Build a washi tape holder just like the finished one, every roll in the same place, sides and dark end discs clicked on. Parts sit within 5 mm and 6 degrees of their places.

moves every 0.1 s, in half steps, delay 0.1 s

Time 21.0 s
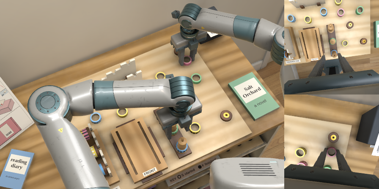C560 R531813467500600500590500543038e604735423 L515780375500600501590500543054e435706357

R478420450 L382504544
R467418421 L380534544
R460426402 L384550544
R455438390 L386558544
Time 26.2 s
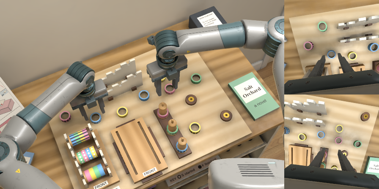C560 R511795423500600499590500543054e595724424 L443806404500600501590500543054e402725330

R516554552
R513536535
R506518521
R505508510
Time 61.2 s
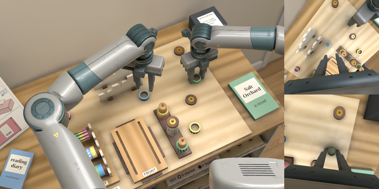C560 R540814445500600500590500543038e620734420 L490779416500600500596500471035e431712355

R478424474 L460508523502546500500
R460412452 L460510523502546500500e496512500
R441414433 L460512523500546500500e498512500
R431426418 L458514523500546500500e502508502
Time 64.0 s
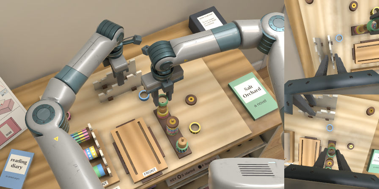C560 R506787406500600500590500543038e589720423 L467792432500600500543500410025e429721355

R500560498 L502568498
R500558498 L500566498
R500550498 L502550496e506528501
R500534498 L500530496502500500500e506516504
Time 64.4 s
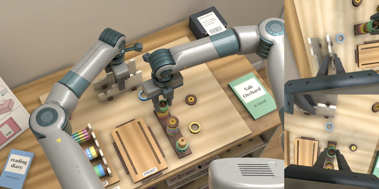C560 R506797406500600500590500543038e589726423 L467803432500600499543500410022e430728355

R502520498 L500516496
L500508498
hold
R500498498500500500506
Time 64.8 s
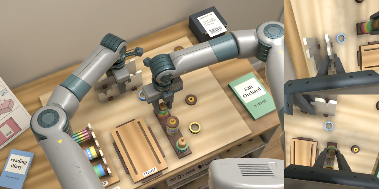C560 R506802406500600500590500543039e589730423 L467807432500600500543500410022e430730355

R500498498500500500514 L500498498500500500478
hold
hold
hold
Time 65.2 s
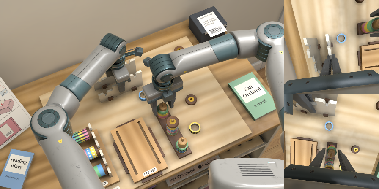C560 R506802406500600500590500543053e589730423 L467807432500600500543500410008e430730355

R500496498 L500496496
R500484498e494488499 L500482496
R500466496e498476502 L500464496500498500500
R509438493 L501446488500488500500
R523416486 L502442478500474500500e488468495
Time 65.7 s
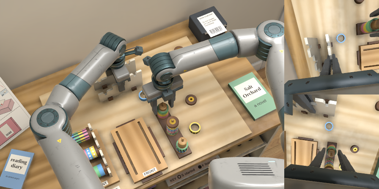C560 R506800406500600500590500543053e589727423 L467805432500600500543500410008e430728355

R546410474 L506444458498460500500e477468486
R572426460 L507454446498456500500
R590464452500502498500 L507472436498456500500
R598500452 L506478434496456500500
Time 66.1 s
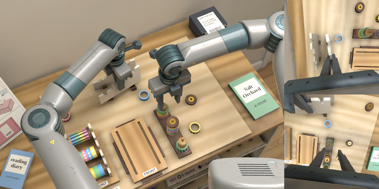C560 R513786402500600500590500543053e596718423 L468796426500600500560500420008e425723352

R594540452 L506484432496456500500e466490473
R582570457 L508488430496456500500e468486473
R559586467 L508492428498454500500e466490471
R538586477 L506494428498454500500
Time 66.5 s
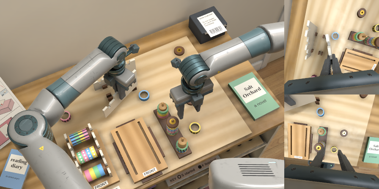C560 R530790395500600501590500543053e610721423 L469793414500600499580500440008e418721347

R519570488 L506496428496454500500
R511550493 L506500428496456500500
R504528496 L506500428496456500500
R500514498 L506502428498456500500
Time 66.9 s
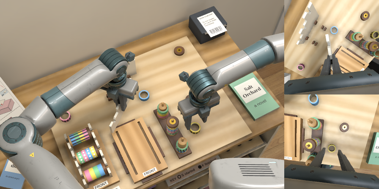C560 R535804392501600500590499543053e614730422 L470792402500600498594499465008e412720341

R500506498 L506502428498454500500
L508504428498454500500
L508506430496454500500
L508508430496456500500e480500476
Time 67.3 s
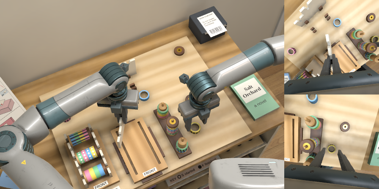C560 R535806392501600500590499543053e614731422 L471793389500600497600499492008e407720336

L508510430496456500500
L508510430498456502500
L508512434498456500500
L507514440498460500500
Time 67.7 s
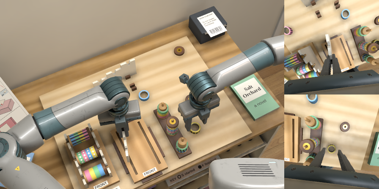C560 R535806392500600500590499543053e614731422 L473795377501600496598500520008e403720331

L504514454498470500500
L503512470498480500500
L501508484498488500500
R500498498
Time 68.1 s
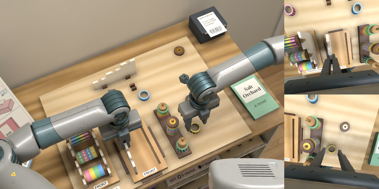C560 R535806392501600500590499543053e614731422 L474798369502600495592500540008e400722328

L500500496
hold
hold
L500498498502498500500
hold
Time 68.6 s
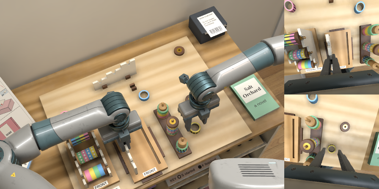C560 R535806392501600500590499543053e614731422 L474798368502600494591500542008e400723327

hold
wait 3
R502500500
hold
hold
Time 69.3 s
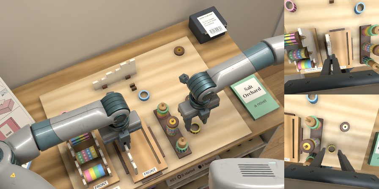C560 R535806392501600500590499543053e614731422 L474798368502600495590500543008e400723327

hold
L500510500
L500518502
L500522502
L500518502
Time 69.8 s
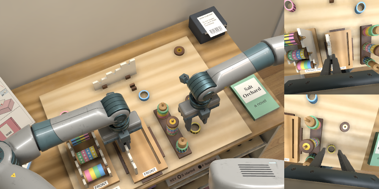C560 R535806392501600500590499543053e614732422 L473800368502600495590500543008e400724327

L498512502
L498506504
L498504504502502502500
L500502500504502502500
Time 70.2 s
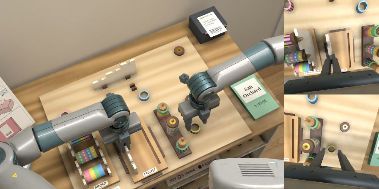C560 R535806392501600500590499543053e614732422 L473803369502600495590500543008e400726327

L502504498506500503500
L502504496506500503500
L502504496506500503500
L501506494504500502500
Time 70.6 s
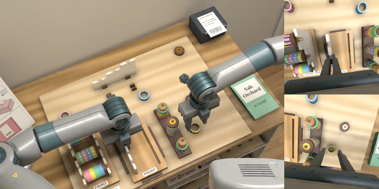C560 R535806392501600500590499543053e614732422 L473804369501600498590500543008e400726327

L500508496
L500512496
L500514498
R500498498 L500518498
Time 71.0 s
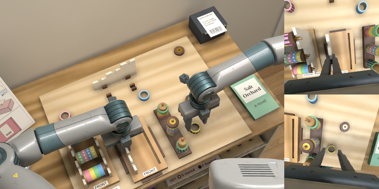C560 R535806392501600500590499543053e614732422 L473805369500600500590500543008e400727327

hold
hold
hold
L502506496500500502500
L502496496498500504500
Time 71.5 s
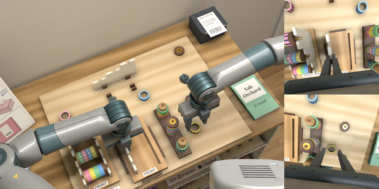C560 R535806392500600500590499543053e614732422 L473805369500600500590500543008e400727327

L502494496
hold
hold
L500496498500500502500
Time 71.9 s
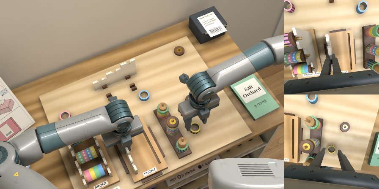C560 R535806392501600500590499543053e614732422 L473805369499600499590501543008e401727328

hold
L500498498
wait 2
R500514498 L500500498500500500500
R500528498500500502500 L500502498502500498500
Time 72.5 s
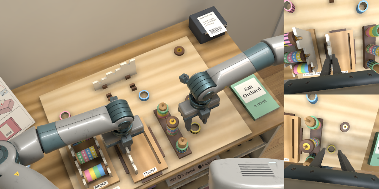C560 R535806392500600500590499543053e614731422 L473805369498600499590502543008e401727328

R500538498
R500538498
R500530498 L500500498
R500520496
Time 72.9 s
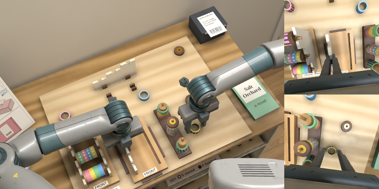C560 R535813392500600500590500543053e614735421 L473805369500600500590500543008e400727327

R500508498
hold
hold
R500498498500500500483 L500500498500500500520
hold
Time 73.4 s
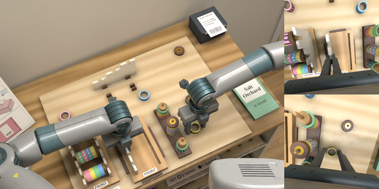C560 R535815392500600500590500543053e614737421 L473805369500600500590500543008e400727327

hold
hold
R500488498
R500472498
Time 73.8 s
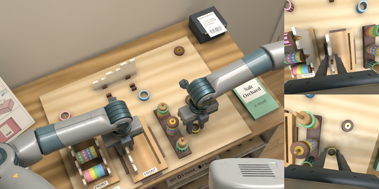C560 R535815392500600500590500543038e614737421 L473806369500600500590500543028e400728327

R499444494 L500490498e502490502
R493412487 L500476498e500478502
R482390470 L500448498
R470386451 L498418498
